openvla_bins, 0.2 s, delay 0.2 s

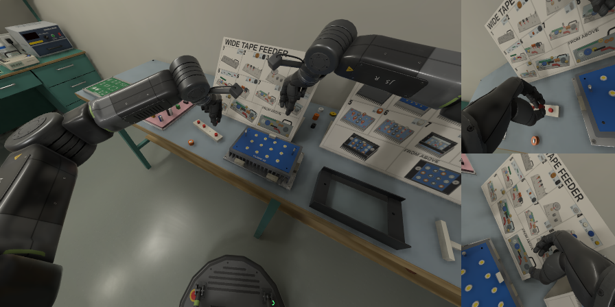R 190 -157 523, 3 67 74, 2 -74 67, 31, tips 15 23 124, 23 70 125, 6 70 126, -10 40 66, -21 39 59. L -54 -119 552, 0 62 78, -19 77 -61, 5, tips 15 -35 124, 24 -55 125, 6 -54 125, -10 -41 58, -21 -40 53. Base. Head 4 42. Camera 450, -1 -63 -77

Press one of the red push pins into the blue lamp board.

128 128 128 128 128 128 82 128 128 128 128 128 128 128 128 128 128 128 128 128 128 128 148 147 116 129 127 127 0 128 127 128 128 129 128 128 128 128 127 127 127 128 127 127 128 128 128 128 128
